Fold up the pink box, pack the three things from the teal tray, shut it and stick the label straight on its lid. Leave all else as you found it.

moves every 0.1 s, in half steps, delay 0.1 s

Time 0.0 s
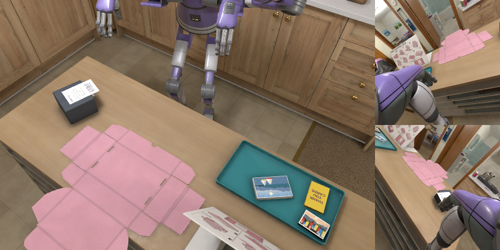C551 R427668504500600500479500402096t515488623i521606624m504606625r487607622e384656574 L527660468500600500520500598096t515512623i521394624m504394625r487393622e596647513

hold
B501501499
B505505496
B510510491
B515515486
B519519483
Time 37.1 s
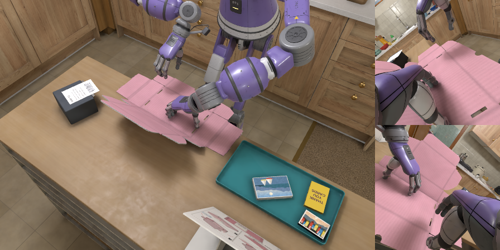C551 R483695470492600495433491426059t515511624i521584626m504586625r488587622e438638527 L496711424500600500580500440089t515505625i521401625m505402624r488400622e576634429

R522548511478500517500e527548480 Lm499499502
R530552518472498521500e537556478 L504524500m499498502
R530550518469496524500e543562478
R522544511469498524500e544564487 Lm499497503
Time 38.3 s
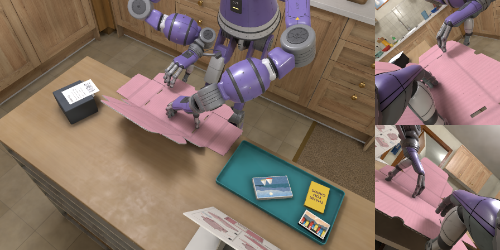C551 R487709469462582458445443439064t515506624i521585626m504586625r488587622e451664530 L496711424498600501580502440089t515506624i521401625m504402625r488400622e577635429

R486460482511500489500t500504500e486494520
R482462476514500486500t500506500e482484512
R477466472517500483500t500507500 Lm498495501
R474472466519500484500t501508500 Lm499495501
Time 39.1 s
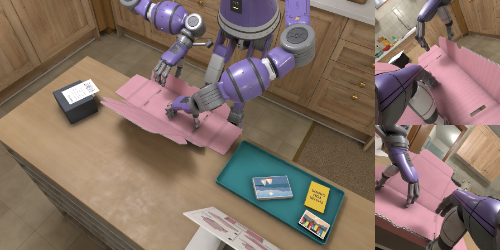C551 R480697460479595477437468429066t514505624i521585626m504586625r488587622e444657533 L496711424498600500580502440089t515505625i521401625m503401626r488400622e577635429

R465510457508500490500t503511500e492480488
R468518460505500493500
R473524464503500497500t503510500
R474528468503500497500
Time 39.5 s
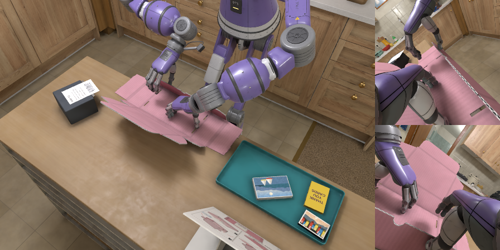C551 R474699452486598484435478427062t514508624i521585626m504586625r488587622e443654531 L496711424498600500580502440089t515505625i521401625m503401625r488400622e577635429

R483522478 Lt501500500
Lt500501500m500495501
R495508496
Rt503510500 Lm501495501
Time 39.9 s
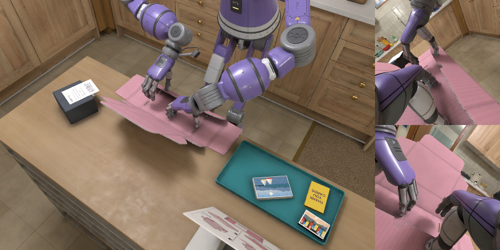C551 R471701448488598485435481426063t514507624i521585626m504586625r488587622e443654530 L496711424498600500580502440089t515505625i521401625m503401625r488400622e577635429

Rt504510500
R490516492502502501500
R486526486t504511500
R487532484502502501500
R488534487 Lt500501499
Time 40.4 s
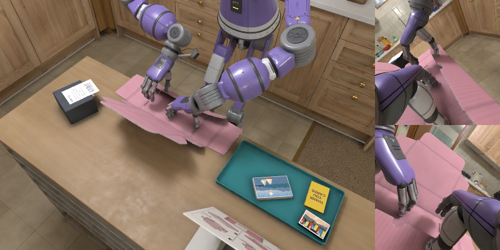C551 R471702447488598486435482426066t514505624i521585626m504586625r488587622e443654530 L496711424498600500580502440089t515505625i521401625m503401625r488400622e577635429

R490534492500502500500t506516500
R491532496499502502500t507518500 Lm502495501
R493520502
R498506506495502509500t508519500
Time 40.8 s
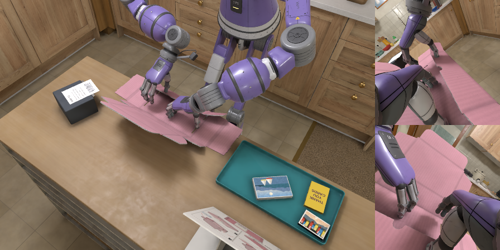C551 R470703446491599488434485426067t512503624i521585626m504586625r488587622e444654529 L496711424498600500580502440089t515505624i521401625m503401625r488400622e577635429

R507492516492502510500e498500506
R517478524492500510500t507516500i500502500m500502500r500501500
R526474534493500506500t505506501i500508500m500507500r500507500
R535482543t502494502i500510500m500510500r500510500
